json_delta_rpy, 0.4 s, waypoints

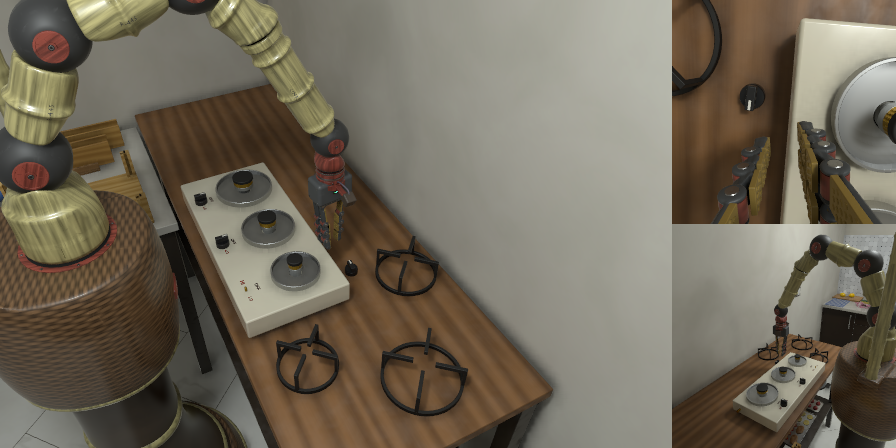R 579 57 125, -1 0 -100, -95 -31 1, 25. Base. Camera 339 -890 1008, 20 73 -66, 96 -27 -1

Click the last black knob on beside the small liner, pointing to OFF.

{"arm": {"position": {"x": 46.9, "y": -17.6, "z": -24.2}, "rotation": {"roll": 0.0, "pitch": 0.0, "yaw": -11.5}}, "base": {"forward": -0.1, "left": 0.0, "turn_left": 0.0}}
